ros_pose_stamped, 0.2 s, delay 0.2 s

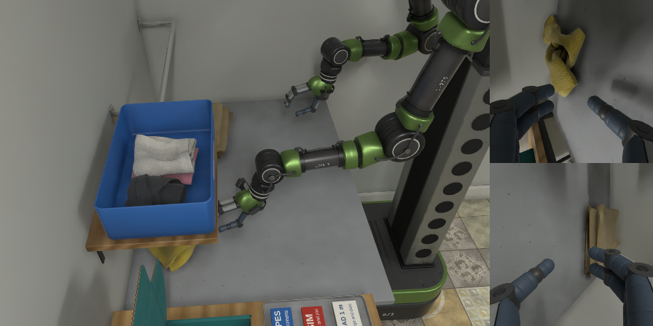R 381 -148 141, 76 8 -64, 64 0 76, 43, tips 0 -30 146, 12 30 147, -12 30 147. L 652 288 61, 83 24 -50, -48 -14 -86, 42, tips 0 30 145, 12 -29 146, -12 -29 147. Base. Camera 574 1041 1001, -1 -73 -68, -100 4 -3
right_pose: {position: {x: 0.3810, y: -0.1479, z: 0.1409}, orientation: {x: 0.627, y: 0.654, z: 0.324, w: 0.272}}
right_gripper: {position: 0.0431}
right_thumb: {thumb_x: 0.0000, thumb_y: -0.0305, thumb_z: 0.1456}
right_index: {index_x: 0.0115, index_y: 0.0298, index_z: 0.1471}
right_middle: {middle_x: -0.0115, middle_y: 0.0298, middle_z: 0.1470}
left_pose: {position: {x: 0.6520, y: 0.2881, z: 0.0606}, orientation: {x: -0.694, y: 0.519, z: -0.299, w: 0.399}}
left_gripper: {position: 0.0418}
left_thumb: {thumb_x: 0.0000, thumb_y: 0.0296, thumb_z: 0.1454}
left_index: {index_x: 0.0115, index_y: -0.0293, index_z: 0.1464}
left_middle: {middle_x: -0.0115, middle_y: -0.0294, middle_z: 0.1465}
base: {forward: 0.0000, left: 0.0000, turn_left: 0.000}

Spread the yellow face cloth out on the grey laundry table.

right_pose: {position: {x: 0.3810, y: -0.1480, z: 0.1406}, orientation: {x: 0.628, y: 0.654, z: 0.324, w: 0.272}}
right_gripper: {position: 0.0432}
right_thumb: {thumb_x: 0.0000, thumb_y: -0.0298, thumb_z: 0.1456}
right_index: {index_x: 0.0115, index_y: 0.0300, index_z: 0.1471}
right_middle: {middle_x: -0.0115, middle_y: 0.0300, middle_z: 0.1470}
left_pose: {position: {x: 0.6849, y: 0.2970, z: 0.0420}, orientation: {x: -0.694, y: 0.519, z: -0.299, w: 0.399}}
left_gripper: {position: 0.0417}
left_thumb: {thumb_x: 0.0000, thumb_y: 0.0298, thumb_z: 0.1454}
left_index: {index_x: 0.0115, index_y: -0.0291, index_z: 0.1461}
left_middle: {middle_x: -0.0115, middle_y: -0.0287, middle_z: 0.1461}
